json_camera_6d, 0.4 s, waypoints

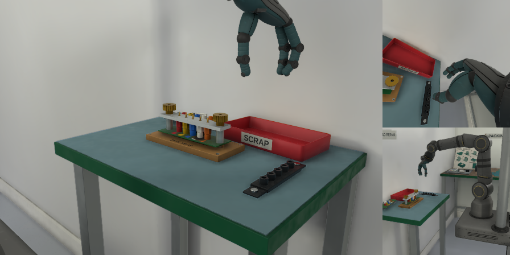R 108 -88 487, -1 96 26, 95 -7 29, 49, tips 13 10 105, 20 71 106, 5 72 105. Base. Camera 206, 0 -96 -27
{"arm": {"position": [0.108, -0.088, 0.487], "rotation": [-0.299, -0.253, 0.920, 0.954, -0.073, 0.290], "gripper": 0.049, "thumb": [0.013, 0.010, 0.105], "index": [0.020, 0.071, 0.106], "middle": [0.005, 0.072, 0.105]}, "base": [0.000, 0.000, 0.000]}

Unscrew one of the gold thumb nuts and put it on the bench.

{"arm": {"position": [0.052, -0.086, 0.559], "rotation": [0.042, -0.265, 0.963, 0.999, 0.012, -0.040], "gripper": 0.056, "thumb": [0.013, 0.005, 0.105], "index": [0.020, 0.074, 0.106], "middle": [0.005, 0.074, 0.105]}, "base": [0.000, 0.000, 0.000]}
